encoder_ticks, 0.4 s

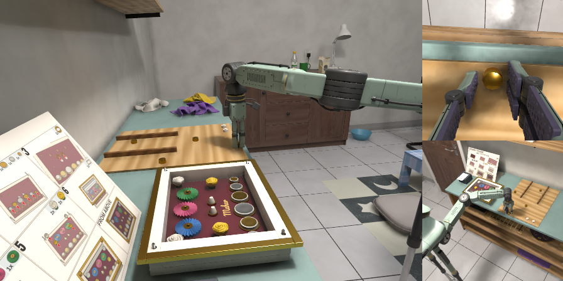R joints -9 100 91 69 -100 -93 -62, 793 -268 29, 0 1 -100, -4 100 1, 35. Torso joints 571. Base. Camera 956 656 383, -7 -93 -35, -99 9 -5
1942,3188,3086,2831,912,992,1343,35,571,0,0,2048

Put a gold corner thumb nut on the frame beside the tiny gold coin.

1941,3188,3086,2831,912,992,1344,0,571,0,0,2048
